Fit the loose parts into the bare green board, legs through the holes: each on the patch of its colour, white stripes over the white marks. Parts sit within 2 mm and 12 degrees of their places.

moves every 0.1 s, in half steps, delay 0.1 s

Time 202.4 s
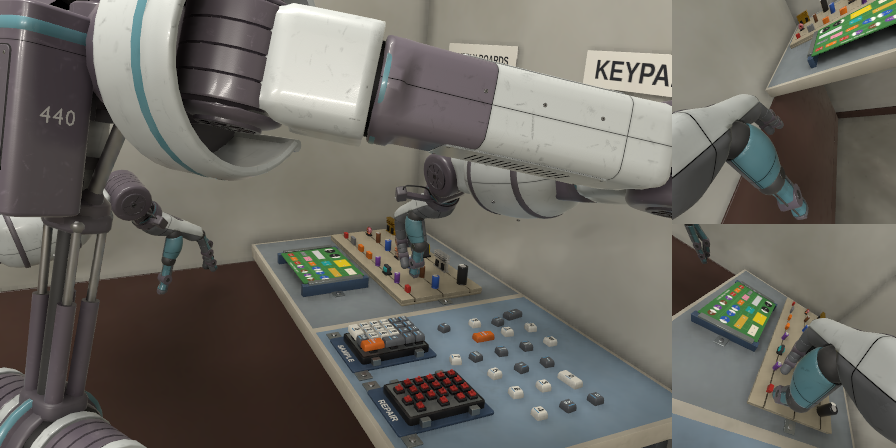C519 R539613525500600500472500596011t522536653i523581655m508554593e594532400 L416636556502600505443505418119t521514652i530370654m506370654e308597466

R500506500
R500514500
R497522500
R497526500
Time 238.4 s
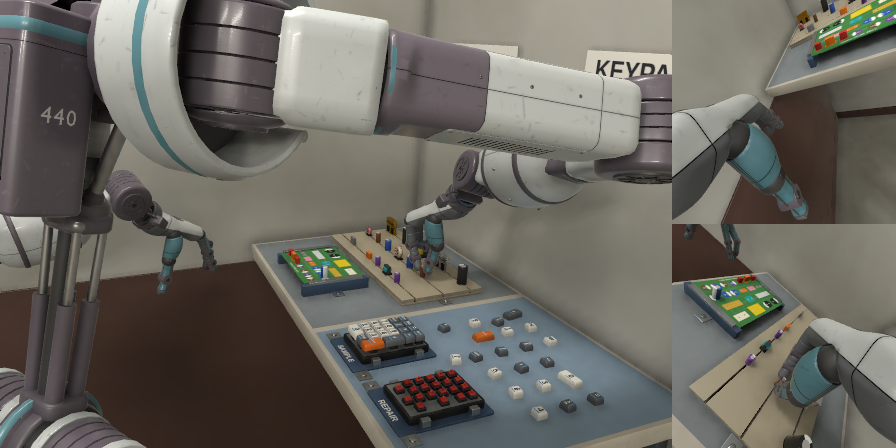C519 R548621544500600500441500580000t521544653i524570655m509554589e592527422 L416636556502600504443505418119t521514652i530370654m506370654e308597466

R472444495m500500496e506466495
R437434488501500502500e505462496
R401446480501498502500m500500496e504470502
R381456476501498502500e501476510
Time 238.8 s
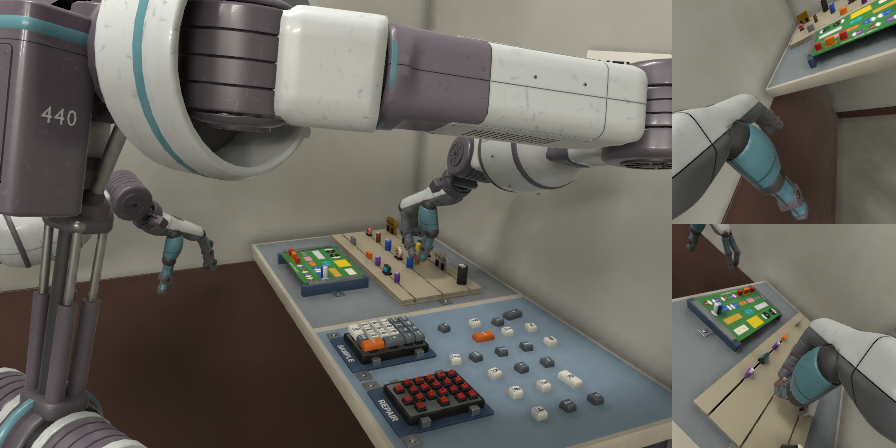C519 R543612543500600500441500581000t521544653i524571655m509554584e593522421 L416636556501600504443504418119t521514652i530370654m506370654e308597466

R370476472500496503500m500500496e497490521
R370486475e494498529
R369498473503498503500m500501498e490510538
R369512473503498503500
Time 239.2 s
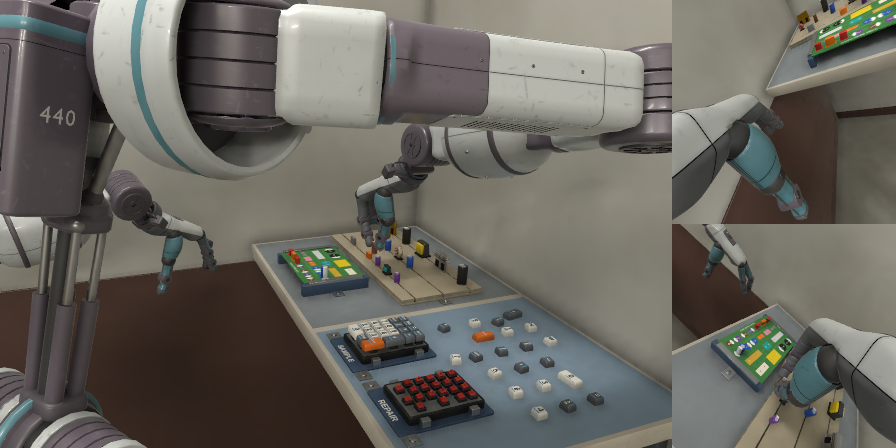C519 R518605538499600501439499579000t521544653i524571655m509554580e593519425 L416636556502600505443505418119t521514652i530370654m506370654e308597466

R378520476
R395530480503498503500
R425536483
R457538490500498503500
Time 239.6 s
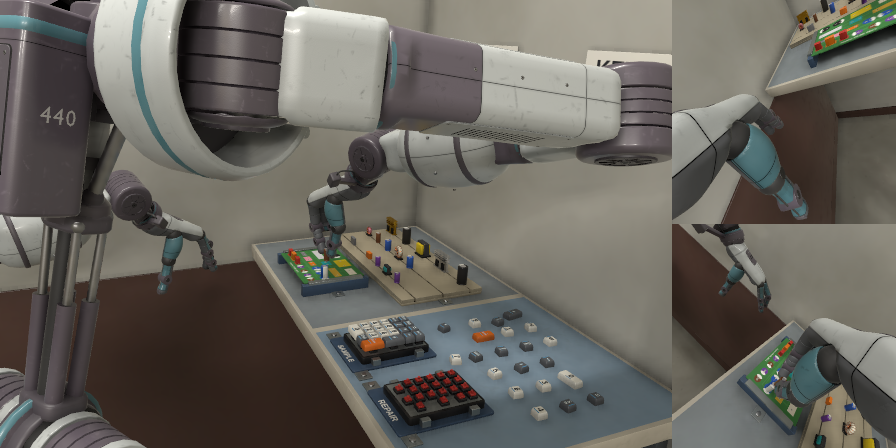C519 R494609533498600503439497579000t521544653i524571655m509555579e590526433 L416636556502600504443505418119t521514652i530370654m506370654e308597466

R485528497
R497518500
R500508500
hold
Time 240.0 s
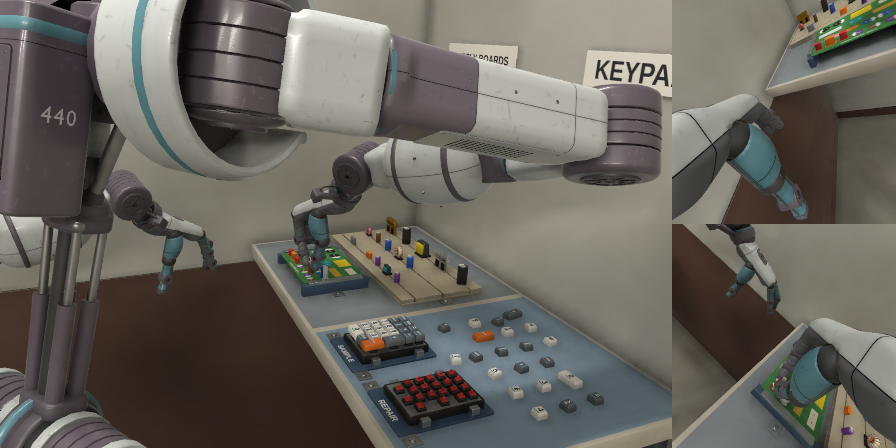C519 R488615532497600502438496578000t521544653i524571655m509555579e588532436 L416636556502600504443505418119t521514652i530370654m506370654e308597466

hold
hold
R500504500
R500506497
R500508497500498500500t502509498
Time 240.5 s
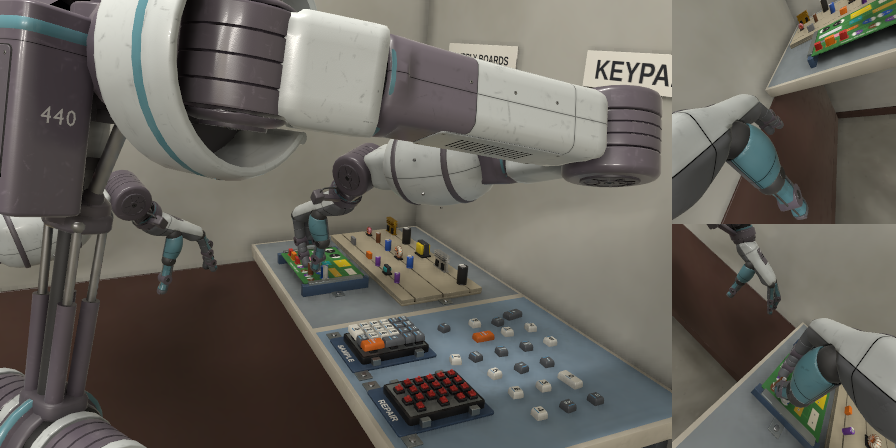C519 R488615532497600503438496578000t521544653i524571655m509555579e588532435 L416636556502600505443505418119t521514652i530370654m506370654e308597466

R500506500
R500506500
R500506500
hold
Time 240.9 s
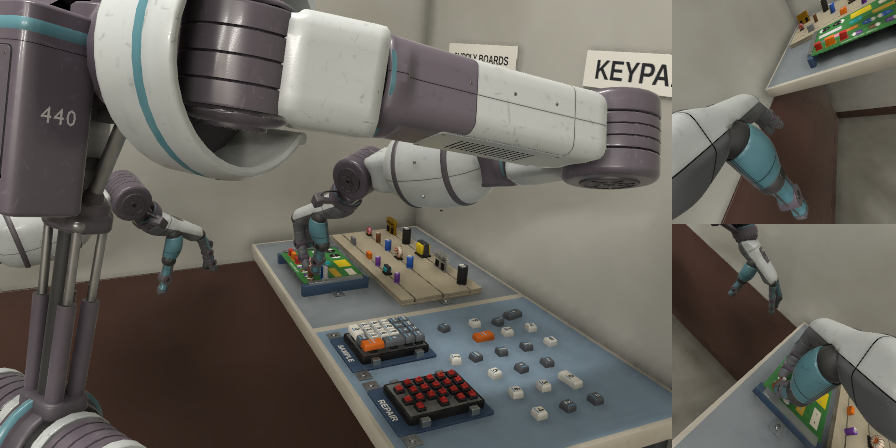C519 R488617531497600503437496578000t522544653i524571655m509555579e588533435 L416636556502600504443505418119t521514652i530370654m506370654e308597466

hold
R500498500
R500494500
R500494500
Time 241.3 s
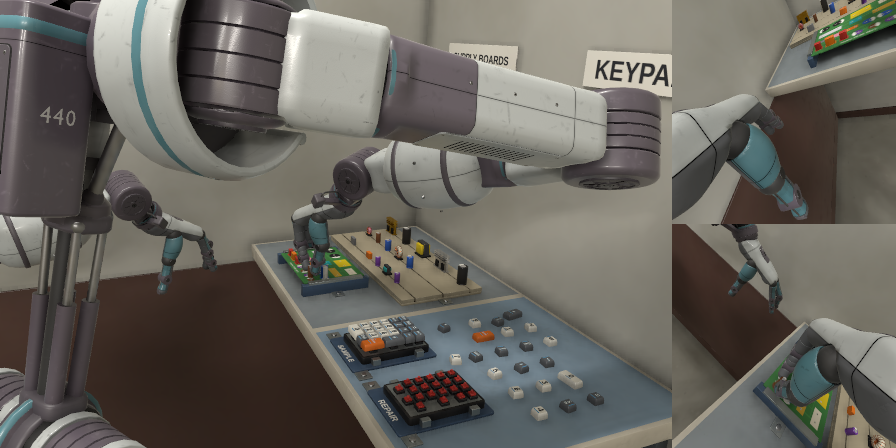C519 R488617531497600503437496578000t522544653i524571655m509555579e588533435 L416636556502600504443505418119t521514652i530370654m506370654e308597466

R500496500
hold
hold
hold
R503500500500498500500
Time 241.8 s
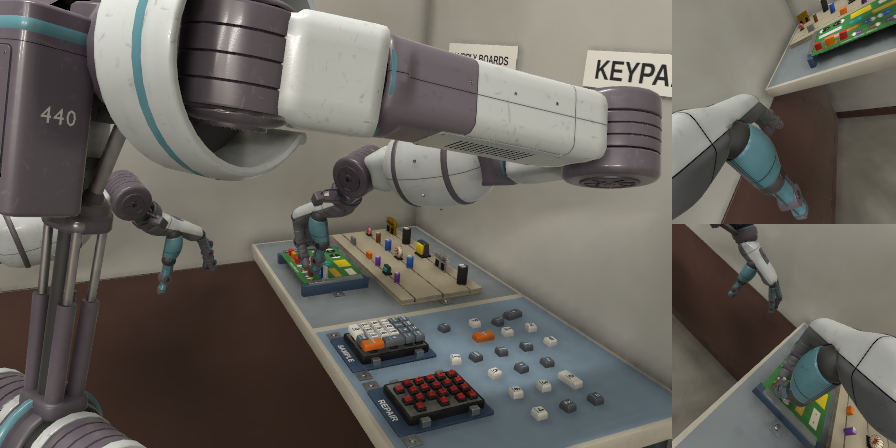C519 R488616531497600503437496578000t522544653i524571655m509555579e588532435 L416636556502600504443505418119t521514652i530370654m506370654e308597466

R502502499
R500504500e500494503
R499506498
R500504500
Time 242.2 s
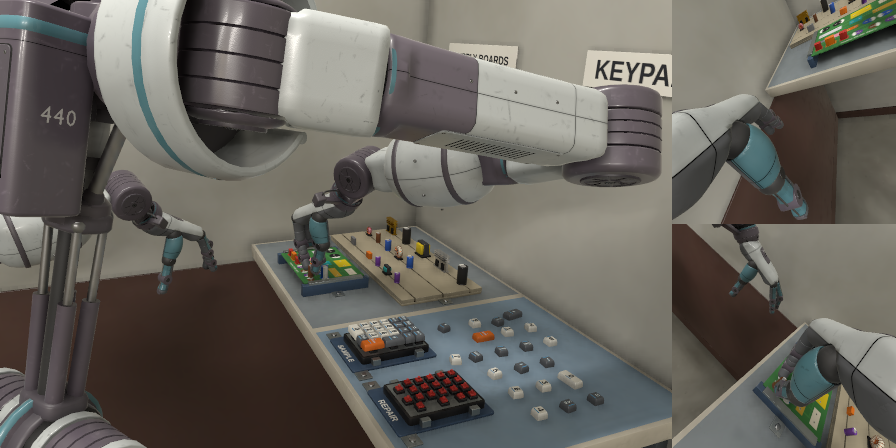C519 R488616531497600503437496577000t522544653i524571655m509555579e588532435 L416636556502600505443505418119t521514652i530370654m506370654e308597466

hold
R500502500
hold
hold
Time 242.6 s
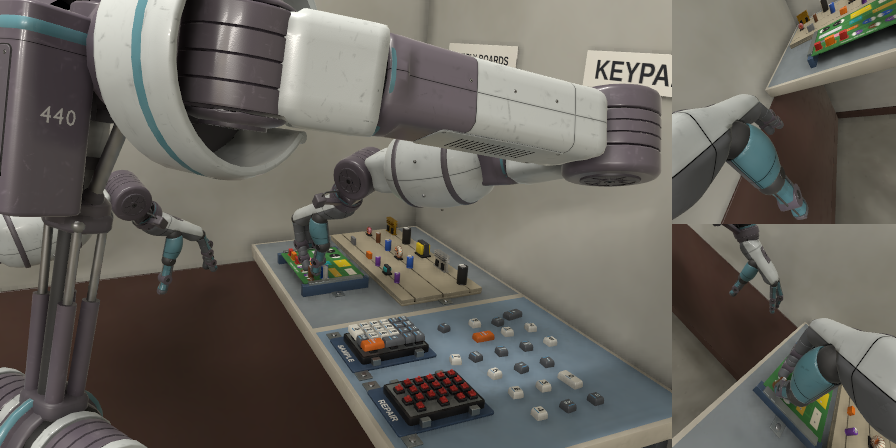C519 R488617531497600503437496577000t522544653i524571655m509555579e588532436 L416636556502600504443505418119t521514652i530370654m506370654e308597466

hold
R500504500t501505499i501495499
R500508500t500499500i500499500
Ri500501500
Rt500499500
